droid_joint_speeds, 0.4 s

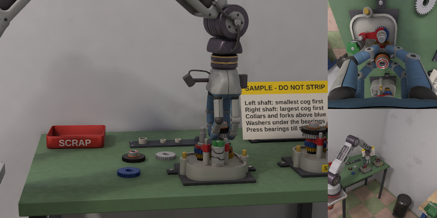R joints -17 38 90 1 52 -73, 878 184 91, -1 1 -100, 1 100 1, 10, tips 21 -12 145, 18 14 145, -18 11 145, -18 -12 145. Torso joints 375. Camera 581 -983 406, 14 97 -21, 99 -14 0

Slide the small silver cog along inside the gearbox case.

[0.00, -0.08, -0.06, 0.00, 0.14, 0.00, 1.00, 0.000, -0.014, 0.009, 0.000, 0.019, 0.013, 0.000, 0.022, 0.014, 0.000, -0.020, 0.013, 0.000]
